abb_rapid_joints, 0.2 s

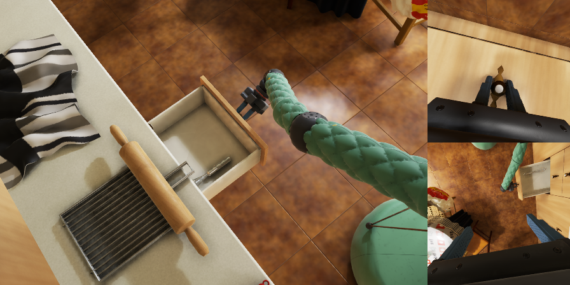R joints 134 4 -124 50 141 -99 37, 894 27 1022, 0 0 -100, 0 100 0, 110. L joints 60 8 -112 37 45 -95 141, 875 274 56, 0 88 -48, -100 0 0, 28. Torso joints 592. Camera 295 730 1485, 36 -20 -91, -61 -79 -6
T_ROB_R: MoveAbsJ [134.3,3.7,-124.4,50.1,141.0,-99.2,36.7], vmax, fine, tool0;
T_ROB_R: g_MoveTo 110.0;
T_ROB_L: MoveAbsJ [59.9,7.6,-112.4,36.6,44.8,-94.6,140.8], vmax, fine, tool0;
T_ROB_L: g_MoveTo 27.7;
Set_torso [591.8];

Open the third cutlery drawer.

T_ROB_R: MoveAbsJ [134.3,3.7,-124.4,49.9,141.0,-99.3,36.6], vmax, fine, tool0;
T_ROB_L: MoveAbsJ [59.7,6.0,-112.4,35.5,44.9,-95.0,140.6], vmax, fine, tool0;
T_ROB_L: g_MoveTo 0.0;
